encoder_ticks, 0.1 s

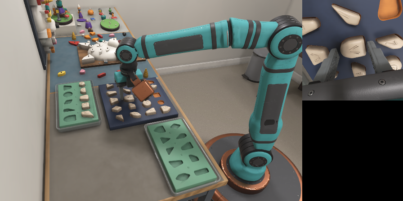R joints 26 6 101 0 73 -117, 642 -278 46, 0 0 -100, -100 -3 0, 52. Base. Camera 824 493 673, -27 -72 -64, -95 31 6
2339,2112,3200,2048,2879,712,52,0,0,2048

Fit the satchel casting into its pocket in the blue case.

2326,2132,3141,2048,2916,728,52,0,0,2048
